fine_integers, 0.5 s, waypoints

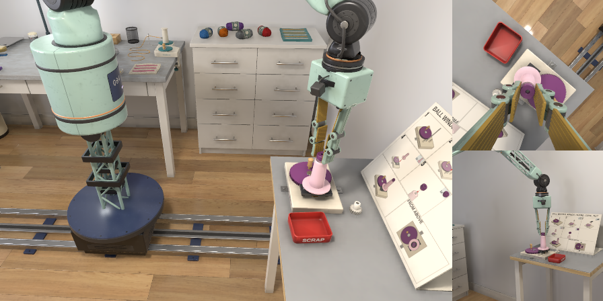R 870 -482 957, 0 0 -100, -53 85 0, 28. Camera 646 -1202 1457, -4 82 -58, 100 5 0
87038,-48244,95671,8593,-30193,-37,2809

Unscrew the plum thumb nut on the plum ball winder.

87033,-48259,95657,19735,-24428,-4,11
